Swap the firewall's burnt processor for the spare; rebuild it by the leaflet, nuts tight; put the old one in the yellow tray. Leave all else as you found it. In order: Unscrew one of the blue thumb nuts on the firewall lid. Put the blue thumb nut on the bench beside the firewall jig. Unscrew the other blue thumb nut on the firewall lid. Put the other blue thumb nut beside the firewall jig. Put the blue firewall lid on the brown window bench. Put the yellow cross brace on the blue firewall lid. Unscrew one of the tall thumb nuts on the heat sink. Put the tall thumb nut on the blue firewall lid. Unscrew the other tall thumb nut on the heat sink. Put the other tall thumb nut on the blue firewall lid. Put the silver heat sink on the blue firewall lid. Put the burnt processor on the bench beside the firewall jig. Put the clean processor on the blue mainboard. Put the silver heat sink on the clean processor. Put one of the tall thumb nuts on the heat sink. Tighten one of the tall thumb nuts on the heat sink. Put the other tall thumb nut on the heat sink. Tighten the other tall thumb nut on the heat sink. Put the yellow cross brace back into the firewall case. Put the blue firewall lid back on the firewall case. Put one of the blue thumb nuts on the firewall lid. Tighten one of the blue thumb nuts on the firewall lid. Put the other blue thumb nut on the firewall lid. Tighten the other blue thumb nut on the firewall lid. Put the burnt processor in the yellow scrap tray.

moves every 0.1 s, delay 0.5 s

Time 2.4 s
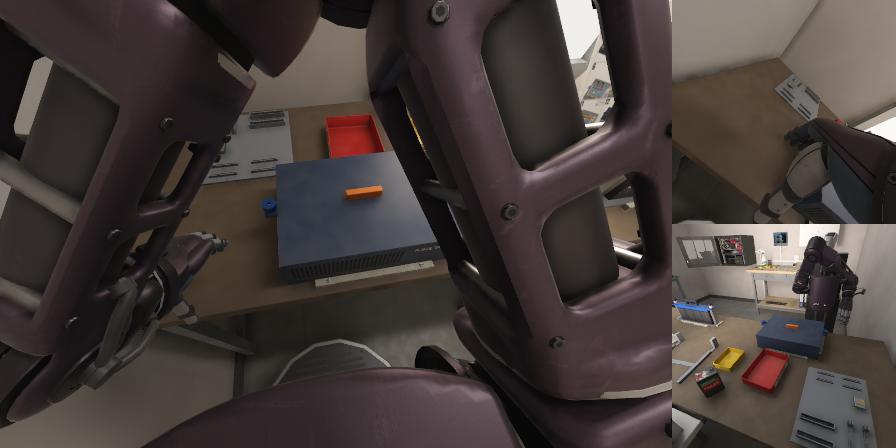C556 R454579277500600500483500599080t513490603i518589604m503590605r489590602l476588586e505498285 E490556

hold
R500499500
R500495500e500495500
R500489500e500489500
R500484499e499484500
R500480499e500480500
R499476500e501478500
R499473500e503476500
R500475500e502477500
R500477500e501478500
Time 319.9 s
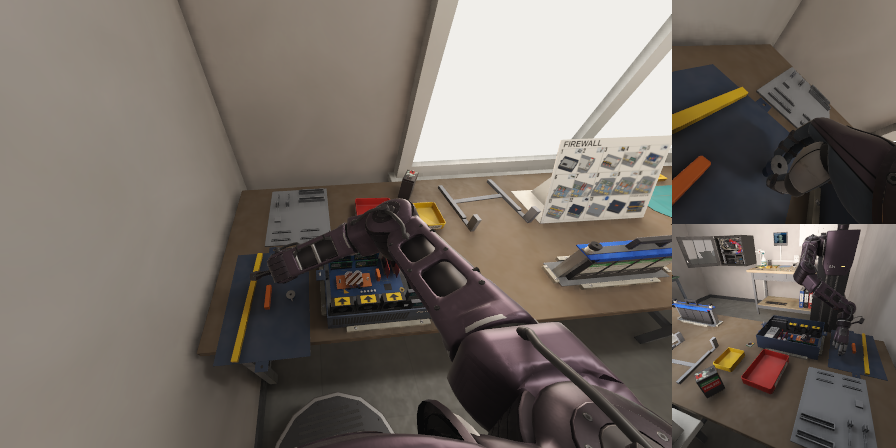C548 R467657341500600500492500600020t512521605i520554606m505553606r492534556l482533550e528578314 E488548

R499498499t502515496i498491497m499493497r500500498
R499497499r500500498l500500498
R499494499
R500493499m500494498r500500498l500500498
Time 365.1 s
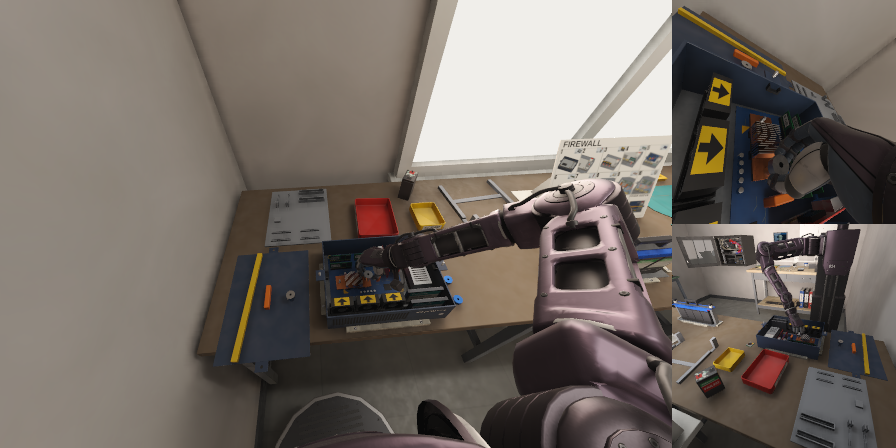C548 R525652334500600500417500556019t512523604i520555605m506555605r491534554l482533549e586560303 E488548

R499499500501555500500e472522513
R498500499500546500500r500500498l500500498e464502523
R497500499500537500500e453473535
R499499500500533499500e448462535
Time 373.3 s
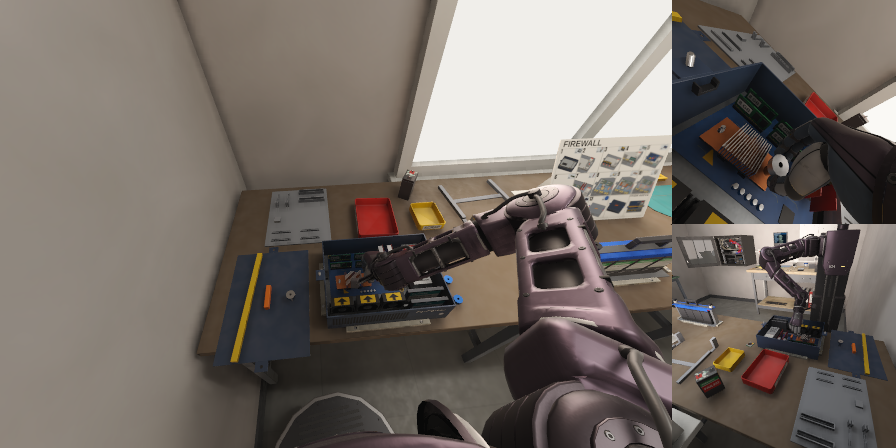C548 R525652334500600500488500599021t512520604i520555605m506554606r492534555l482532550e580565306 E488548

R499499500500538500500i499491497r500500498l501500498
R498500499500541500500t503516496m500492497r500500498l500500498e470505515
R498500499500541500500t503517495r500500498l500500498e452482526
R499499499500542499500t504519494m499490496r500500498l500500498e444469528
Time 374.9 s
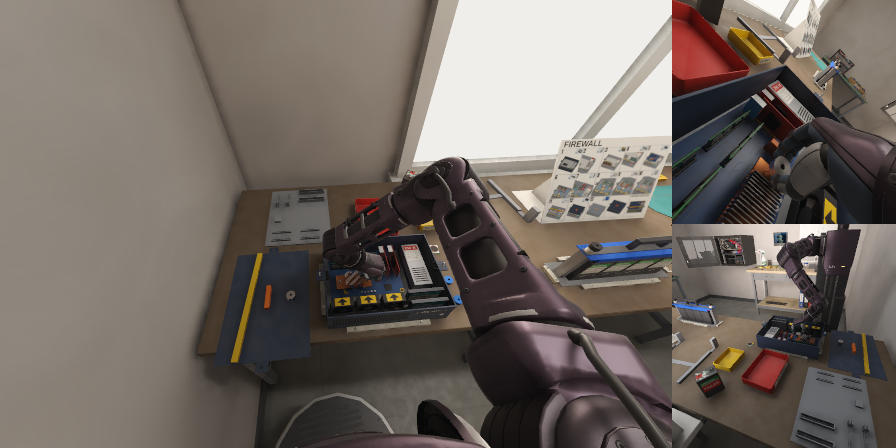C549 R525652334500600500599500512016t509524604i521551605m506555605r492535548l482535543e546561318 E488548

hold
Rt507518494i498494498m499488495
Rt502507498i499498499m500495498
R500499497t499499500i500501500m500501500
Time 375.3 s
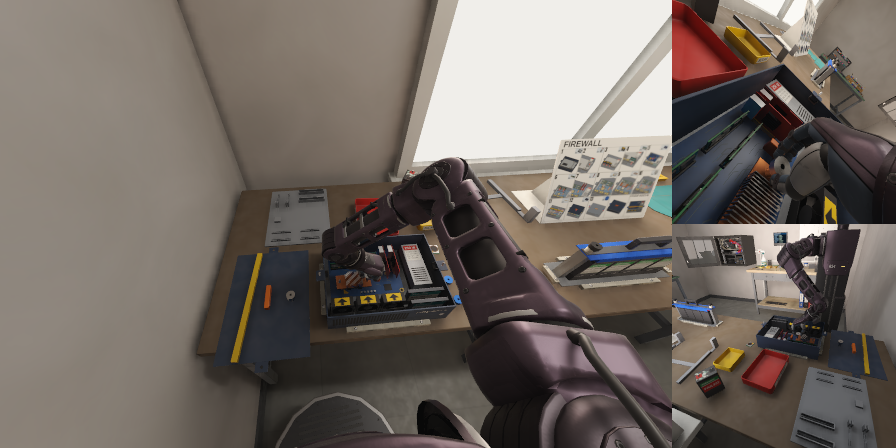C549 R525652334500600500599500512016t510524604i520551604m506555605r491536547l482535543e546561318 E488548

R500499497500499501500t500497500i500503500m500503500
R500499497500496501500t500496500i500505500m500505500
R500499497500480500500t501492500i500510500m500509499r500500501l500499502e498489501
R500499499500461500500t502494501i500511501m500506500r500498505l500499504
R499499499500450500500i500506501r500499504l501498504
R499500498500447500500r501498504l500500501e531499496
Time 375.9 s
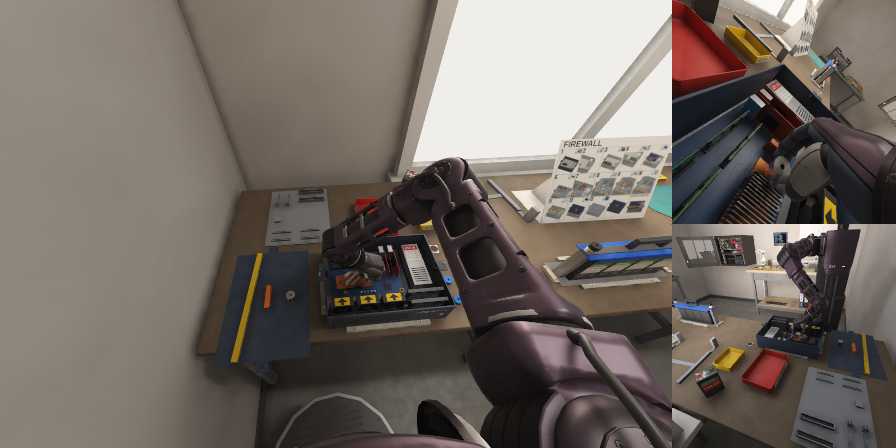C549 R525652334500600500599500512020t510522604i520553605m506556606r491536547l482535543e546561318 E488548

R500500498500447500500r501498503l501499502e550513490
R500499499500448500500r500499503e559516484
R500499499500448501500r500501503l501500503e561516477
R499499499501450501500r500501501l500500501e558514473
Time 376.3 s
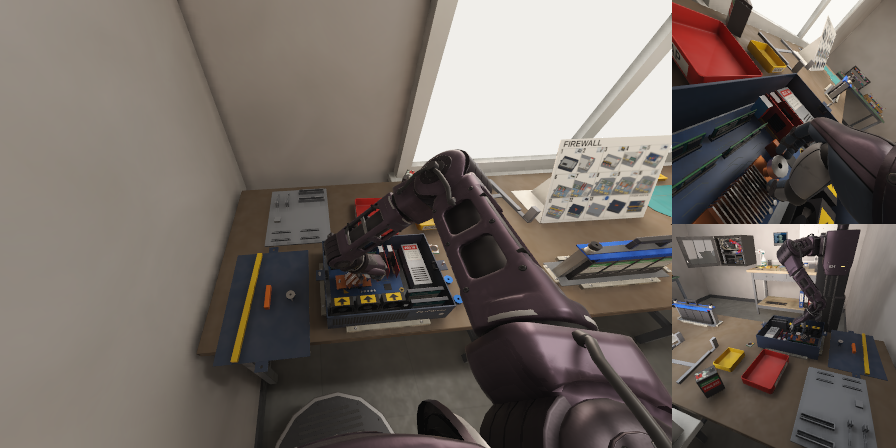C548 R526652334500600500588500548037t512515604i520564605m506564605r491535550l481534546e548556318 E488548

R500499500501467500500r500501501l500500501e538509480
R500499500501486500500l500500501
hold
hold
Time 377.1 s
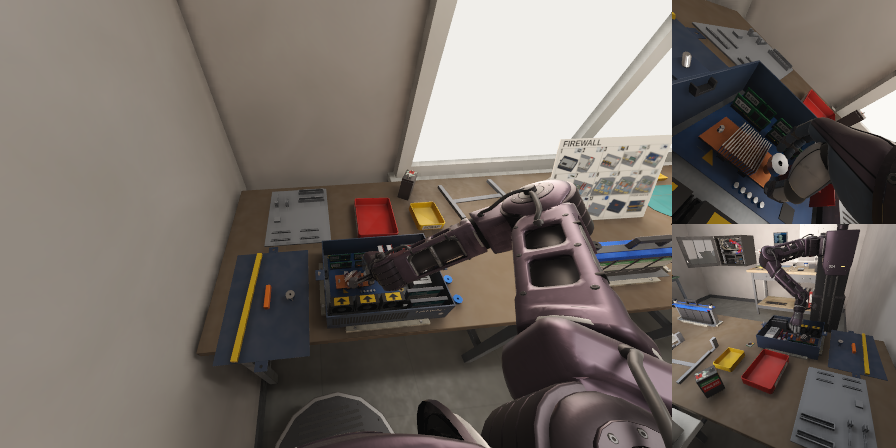C548 R525652334500600500490500600037t512514605i520564606m506564605r492534555l482532550e579564307 E488548

R497460499e519488489
R493454498
R477462494
R459477490e472492519
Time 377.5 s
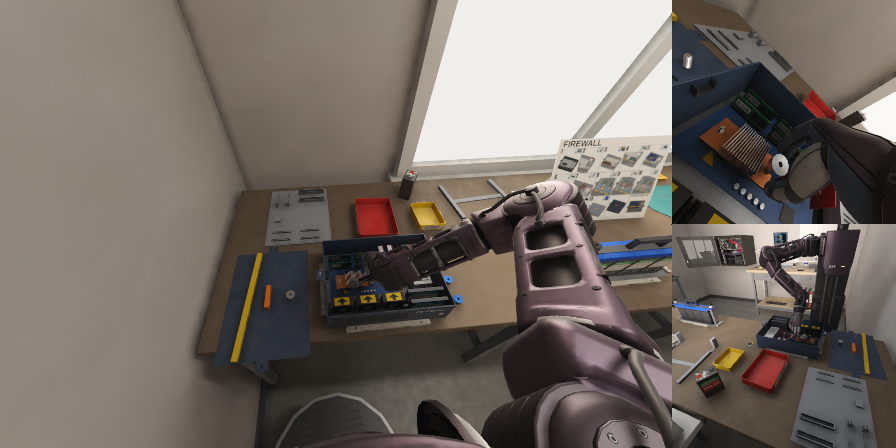C548 R525651334500600500491500600038t512514605i520565606m506564605r492534556l482533550e580563307 E488548

R448490488e452495527
R444497488e446499526
R444499487e439494523
R444499486
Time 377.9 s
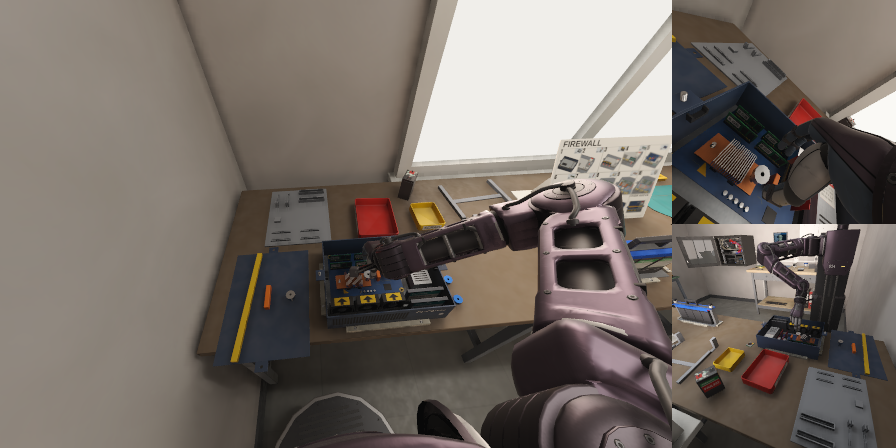C548 R523635334500600500491500600047t512510605i520569606m506569605r492534556l482533550e583557305 E488548

R445500486
R445501486
R448507487
R453517488e432486496
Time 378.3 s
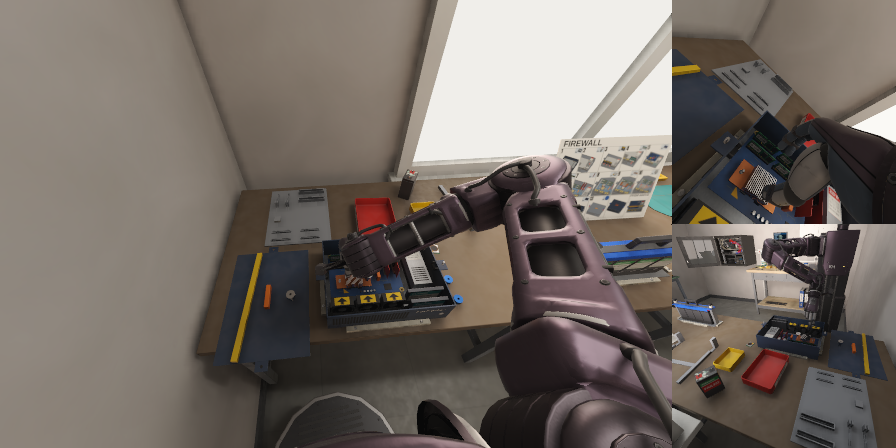C548 R502631329500600500491500600047t512510605i520569606m506569605r492534556l482533550e561556316 E488548

R470533492e448498494
R487543497e478527494
R498543498
R502533500
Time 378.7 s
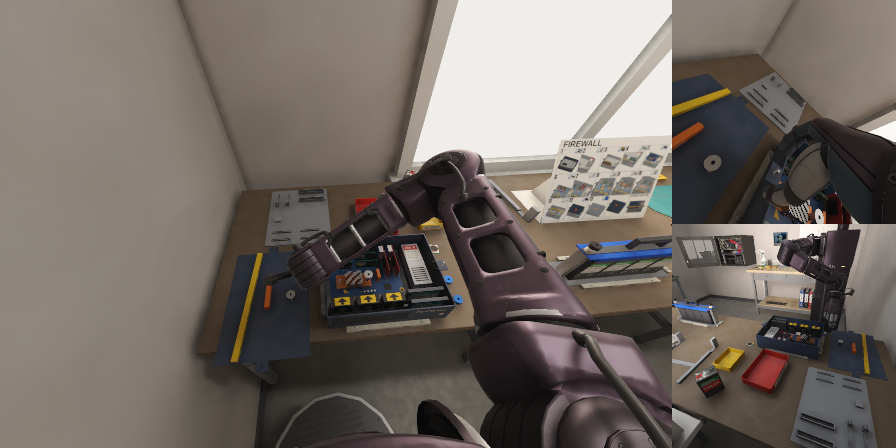C548 R480631324500600500491500600047t512510605i520569606m506569605r492534556l482533550e537559319 E488548

R502518499
hold
R499500499
hold
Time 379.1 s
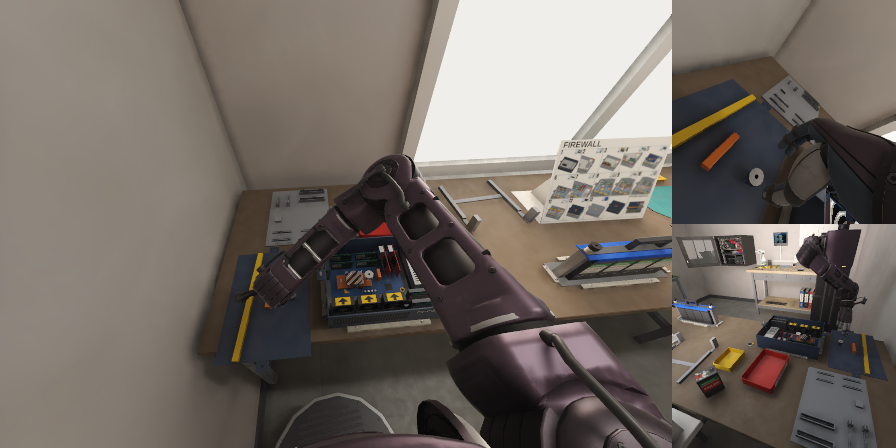C548 R469646321500600500491500600047t512510605i520569606m506569605r492534556l482533550e524565316 E488548

hold
R500501499500501500500t500506500i500495500m500495500
R500504500500502500500
R500507500t500506500i500495500m500495500
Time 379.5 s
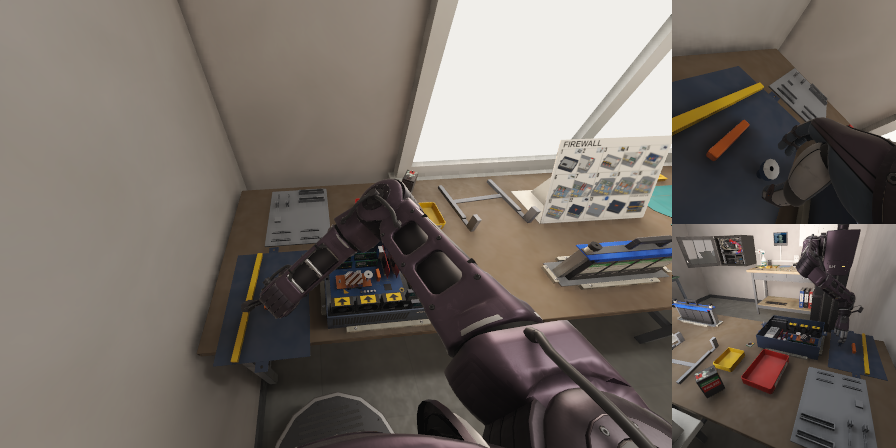C548 R469653321500600500491500600047t512510605i520569606m506569605r492534556l482533550e524569316 E488548

R500509499t500505500i500494500m500494500
R500510499i500494500m500495500
R499508499t500504500i500494500m500494500
R499505499500499500500t500504500i500494500m500494500
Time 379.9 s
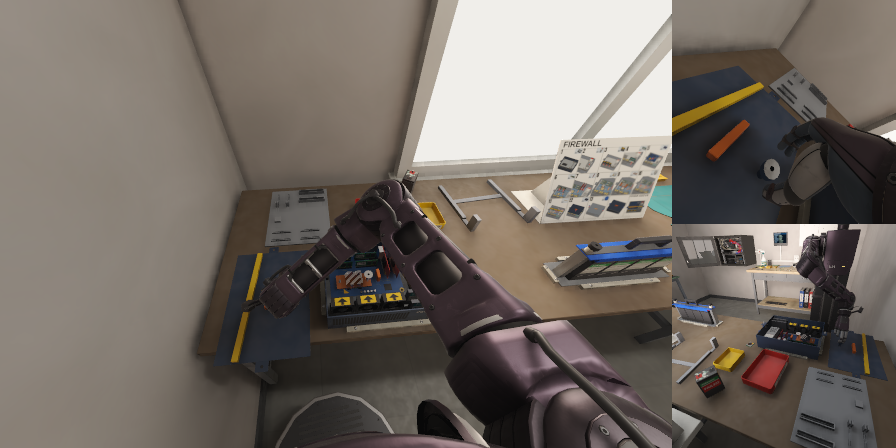C548 R469654321500600500492500600039t512514605i520566606m506565605r492534556l482533550e524570315 E488548

Rt500504500i500494500m500494500
Rt500505500i500493500m500494500
Rt501500500i500493500m500499500
Rt501504499i499497499m499498499
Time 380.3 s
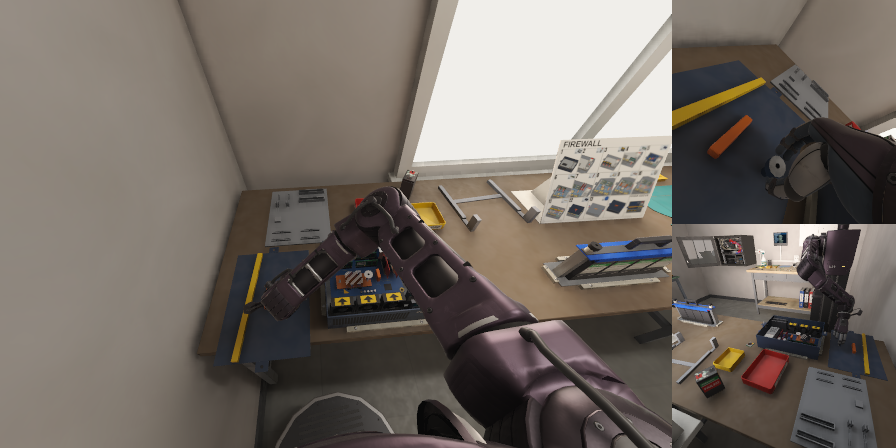C548 R469657321500600500493500600028t512518605i520559606m506559606r492534556l482533550e523573315 E488548

R500500499500499500500t501511497i498496498m499495498r500500498l500500498
Rt501516495i498495497m499494497
Rt501512497i499495498m500495498r500500497l501500498
R499498499l501501498
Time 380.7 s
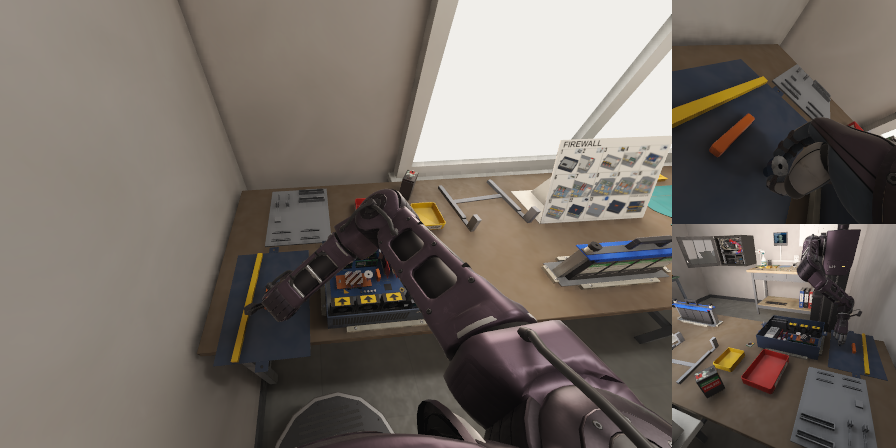C548 R469658321500600500492500600020t512520605i521553606m506554606r492534556l482533550e523573315 E488548

R499496499r500500498
R499494499i499494498r500500498l500500498
R500493499r500500498l500500498e499491502
R500492499t500511497m500494497r500500498e499491502
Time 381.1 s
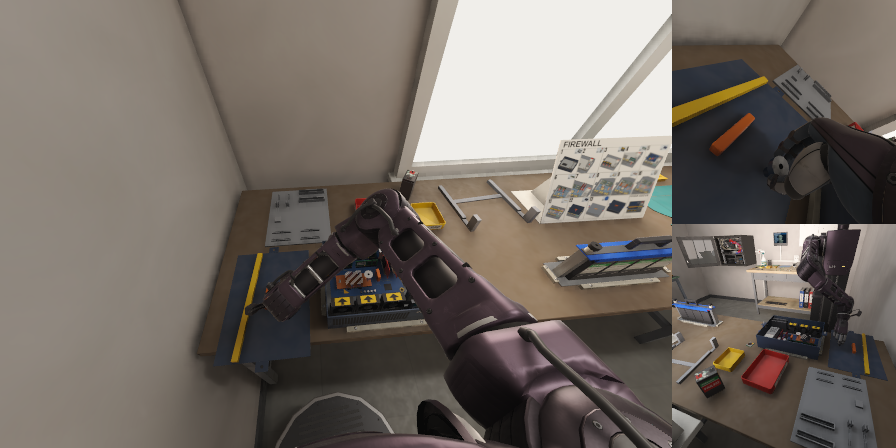C548 R469658321500600499491501600018t513522604i520553605m505554605r492534553l482533548e524573315 E488548

R499493499t500512497r500500498l500500498
R499495499i499494498r500500498
Rl500501499
Rt501513497r499501498l500501499
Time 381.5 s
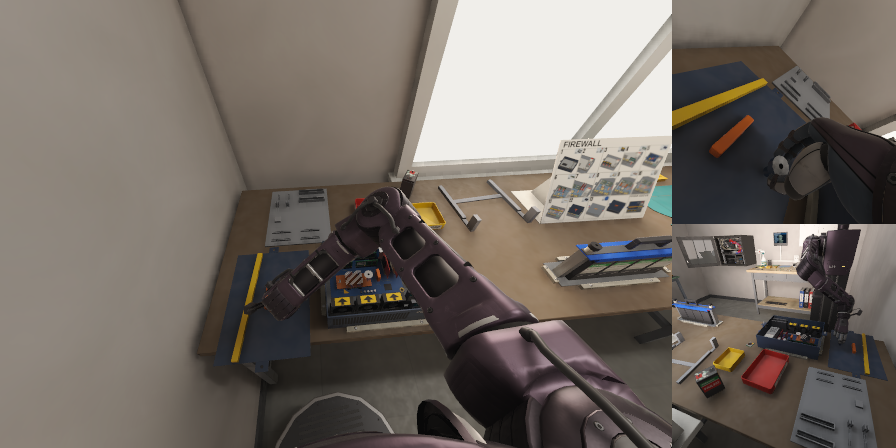C548 R469656321500600499491501600018t513522604i520553605m505554605r492534551l482533546e523572315 E488548

hold
R500498499m499493498l500501499
R500489499t502514496i499493498r500501499
R500477500
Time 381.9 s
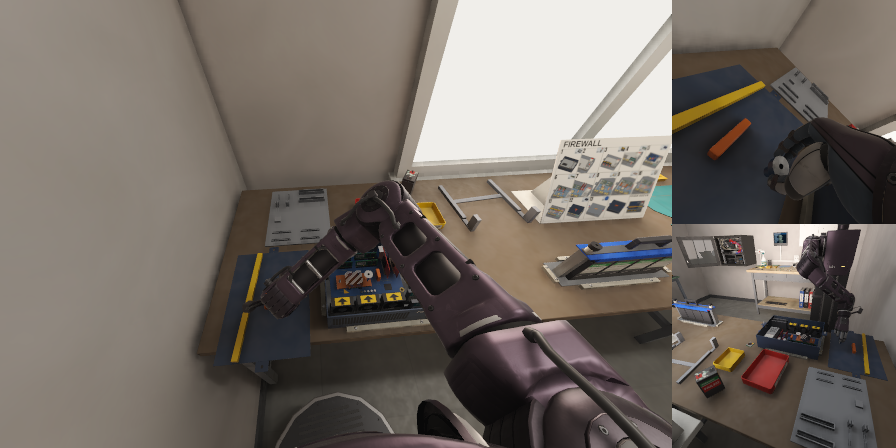C548 R469654321500600499491500600018t512522604i520553605m505554605r492534548l482534543e523570315 E488548

R499463500m500493497r500501500
R502455500500498500500t501514496e510464506
R516457504500489500500
R532466509500479499500
R545481513500472500500
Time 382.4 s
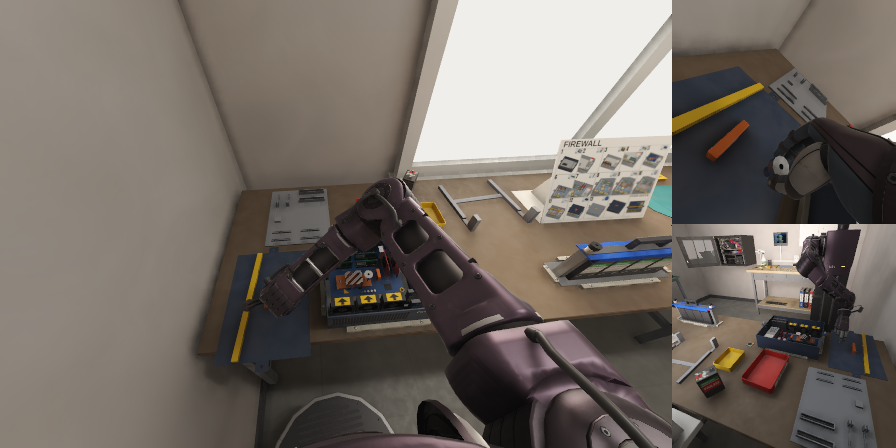C548 R469649321500600500491500600018t512522604i520553605m505554605r492536547l482535543e525567316 E488548

R550493514500468500500e583493493
R552499515500466500500e588506483
R550504514500467500500e579509476
R539517511500473500500e554516479
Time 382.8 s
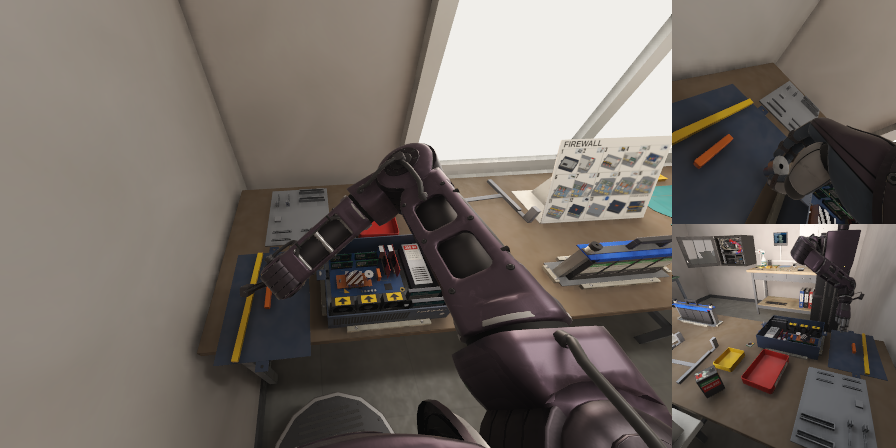C548 R476632324500600500476500597018t512522604i520553605m505554605r491536547l482535543e537551319 E488548

R526530507500481500500
R513533504500490500500
R504527501
R500516499
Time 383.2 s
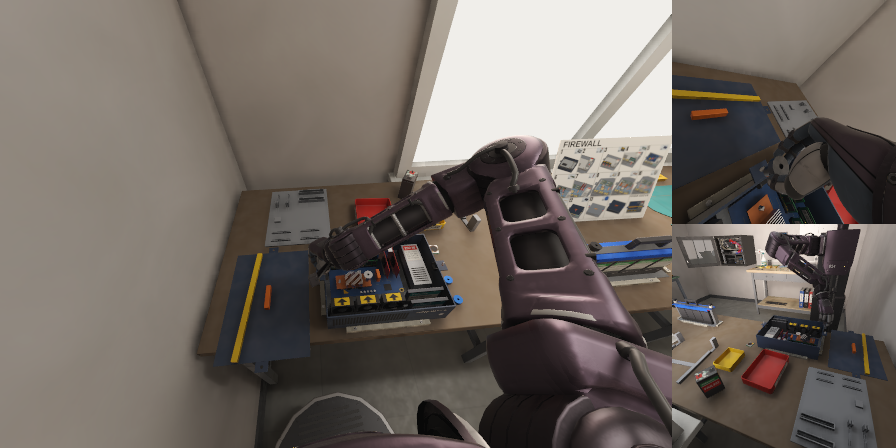C548 R497632330500600500434500575018t512522604i520553605m505554605r491536547l482535543e569551312 E488548

R499505499
hold
hold
hold
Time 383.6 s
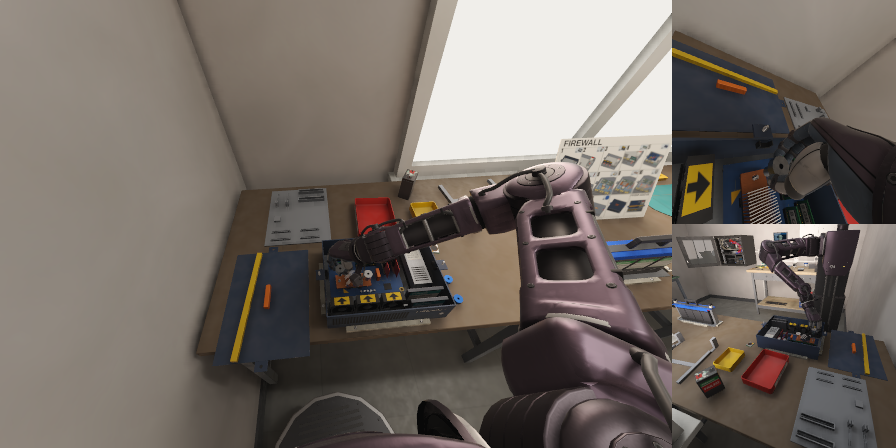C548 R504643332500600499422500562018t512522604i520553605m505554605r491536547l482535543e576559309 E488548

hold
R499500499
R499501500
R499502500
R499503500
R499504499
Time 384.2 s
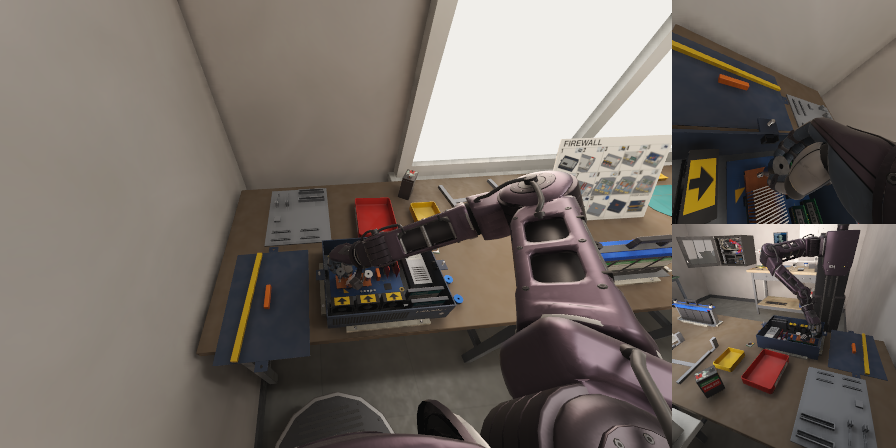C548 R504645332500600500422500563018t512522604i520553605m505554605r491536547l482535543e576561309 E488548

R499505499
R499505499
R499505499
R499504499
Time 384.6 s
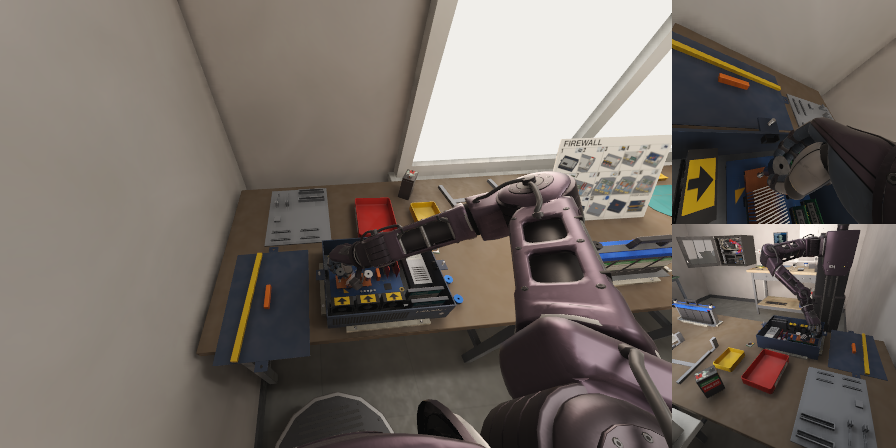C548 R504646332500600500422500563018t512522604i520553605m505554605r491536547l482535543e576561309 E488548

R499504499
R499505499
R500505499
R500503499t500514496
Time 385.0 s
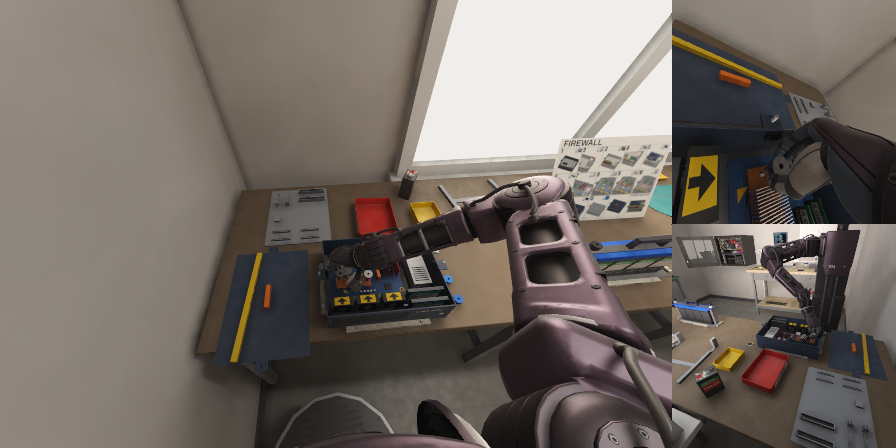C548 R504648332500600499422500563018t512522604i520553605m505554605r491536547l482535543e575563309 E488548

R499501499
R500499499
hold
hold
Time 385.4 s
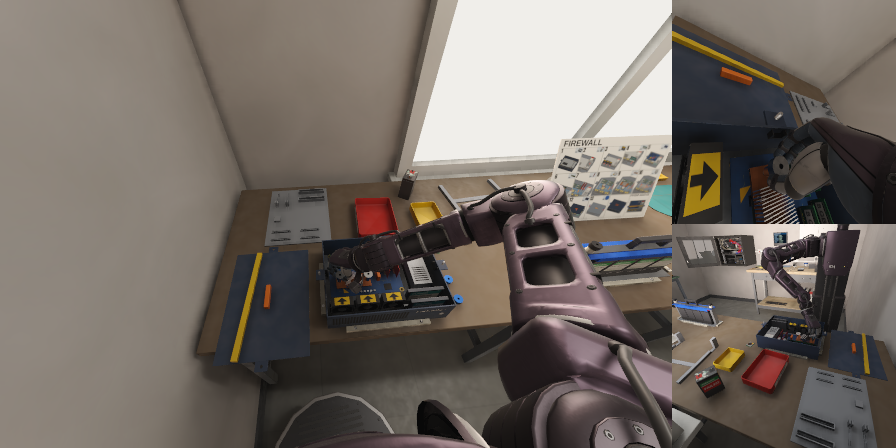C548 R504650332500600500422500563018t512522604i520553605m505554605r491536547l482535543e575565309 E488548

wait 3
R499499500501520499500
R499499500500539499500e499526495
R500499500500549500500
R500500500501548500500e481524502
R500499500501543500500
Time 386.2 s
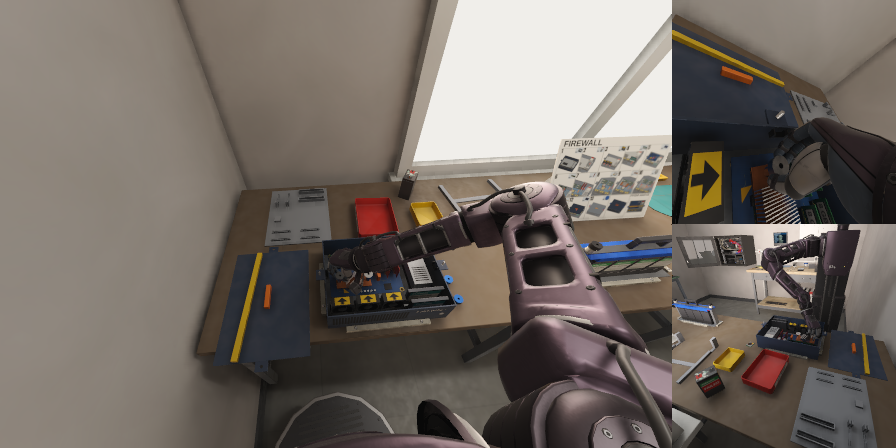C548 R504650332500600500422500563018t512523604i520553605m505554605r491536547l482535543e575565309 E488548

R500499500501538499500e473507509
R498500498500537499500e453478523
R499500499500542499500e433451530
R501499500500547499500e429453521
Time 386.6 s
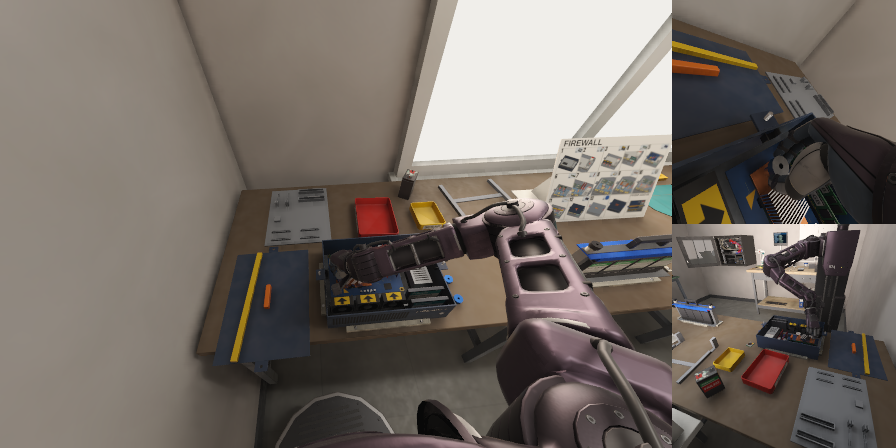C548 R504650333500600499465501594018t511523604i520553605m505554605r491536547l482535543e572576308 E488548

R501499500500549499500e438469509
R501499500500543499500t504514497m500491497e455484502
R501499500500526500500
R500499499500509500500
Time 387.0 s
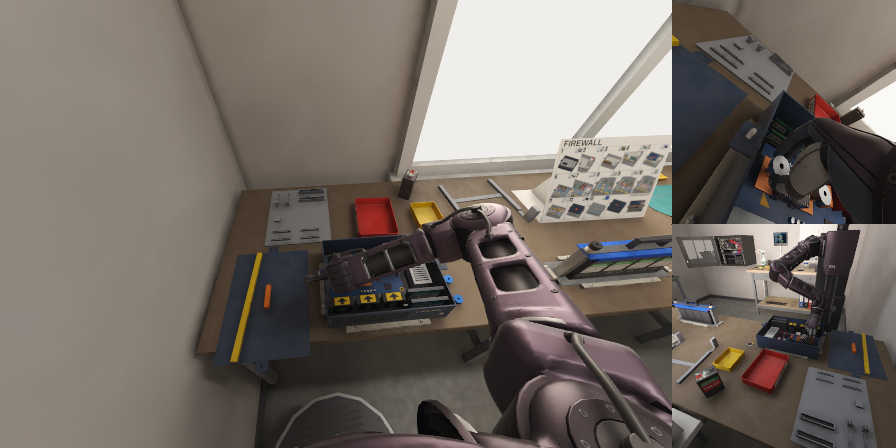C548 R503650332499600499522501598018t510523604i520553605m505555605r491536547l482535543e553569316 E488548

R500499499
hold
Rt502510498i499496499m500495498
Rt500502500i500499500m500499500
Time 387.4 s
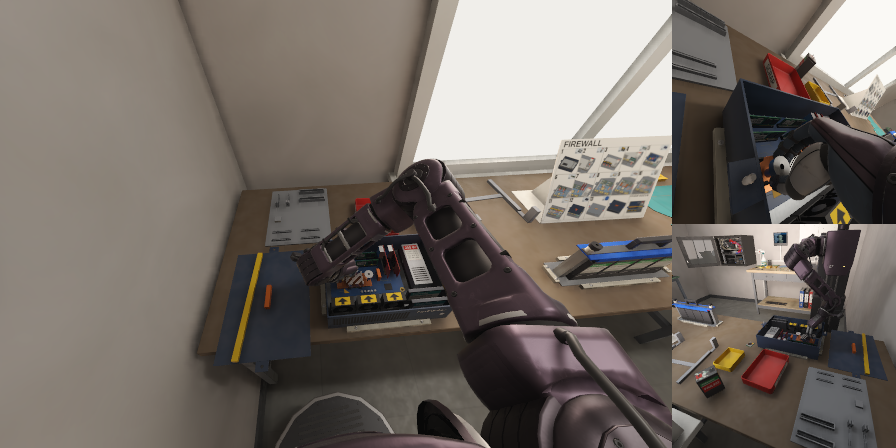C548 R505651333500600500575500566018t510523604i520552605m505554605r491536547l482535543e535561318 E488548

R500500499500494500500t500499500i500502500m500502500
R500500499500476500500t500497500i500504500m500504500e503491501
R500500499500460499500t500496500i500505500m500505500
R500500498499453499500e524492501
R499500498499452500500e544506498
